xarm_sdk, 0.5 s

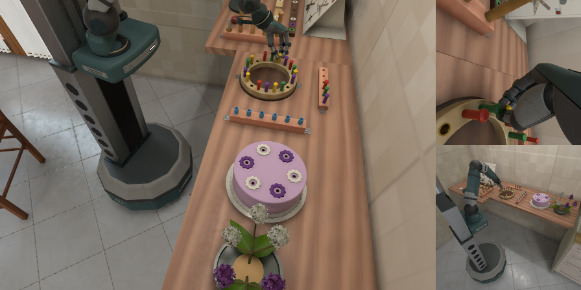R 614 277 930, 36 -25 -90, 52 85 -3, 3, tips 14 37 123, 21 56 125, 4 56 125. Base. Camera 804 -607 1537, -27 53 -80, 89 45 0
arm.set_servo_cartesian([613.9, 277.5, 929.5, -178.1, 26.0, 149.5])
arm.set_gripper_position(30)
arm.move_thumb(14.1, 37.2, 123.4)
arm.move_index(20.9, 55.6, 124.6)
arm.move_middle(3.8, 55.7, 125.3)
base.move(0.0, 0.0, 0.0)

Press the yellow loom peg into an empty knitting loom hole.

arm.set_servo_cartesian([617.7, 275.5, 950.9, -179.0, 25.6, 147.9])
arm.set_gripper_position(220)
arm.move_thumb(14.5, 27.8, 123.6)
arm.move_index(20.9, 65.7, 124.8)
arm.move_middle(3.8, 67.0, 124.8)
base.move(0.1, 0.0, 0.0)
